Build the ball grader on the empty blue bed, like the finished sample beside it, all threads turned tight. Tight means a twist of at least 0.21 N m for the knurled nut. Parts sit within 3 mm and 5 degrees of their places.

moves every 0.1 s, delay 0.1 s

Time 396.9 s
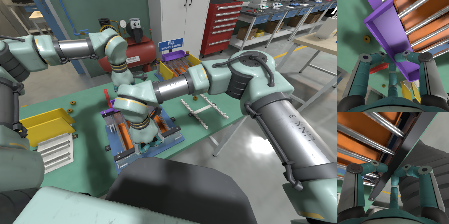C548 R481614307506600500548497412013t500480633i507509629m493509628e546541315 L452601363499600502548503412000t500512632i505497633m495497632e397536320

R501506499 L501505498
R501505498 L500504498
R501503498
L501500499
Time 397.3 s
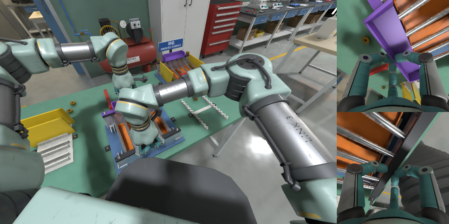C548 R481616307506600500548497412013t500480633i507509629m493509628e546543315 L452603363499600502548503412000t500512632i505497633m495496632e397537320

hold
L501499499
hold
hold
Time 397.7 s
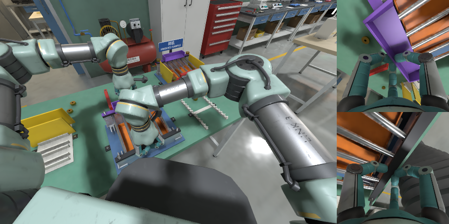C548 R481616307506600500548497412013t500480632i507509629m493509628e546543315 L452603363499600502548503412000t500512632i505497633m495496632e397537320

Rt500507496i497495497m503495497 Lt500493495i490506491m510506492
Rt500500501i499500500m501500500 Lt500500501i499500500m501500500
Rt500498500i501501500m499501500 L501500498t500502500i501499500m499499500
Rt500497500i503501500m497501500 Lt500503500i502499500m498499500
Rt500496499i504502500m496502500 Lt500504499i503498499m497498499
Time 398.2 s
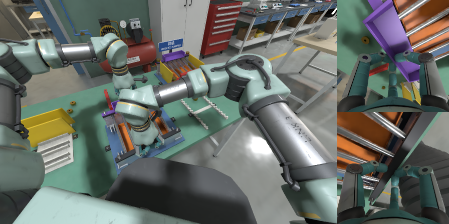C548 R481616307506600500548497412015t500478633i507510629m493510628e546543315 L452603363499600502548503412004t500514633i507496634m493495633e397537320

Rt500494500i509504502m491504502 Lt500508500i509495499m491495499
Rt500498500i510503503m490503503 Lt500506501i509495500
Ri509501503m491501503 Lt500501500
Rt500502500i506500502m494500503 Li503499500
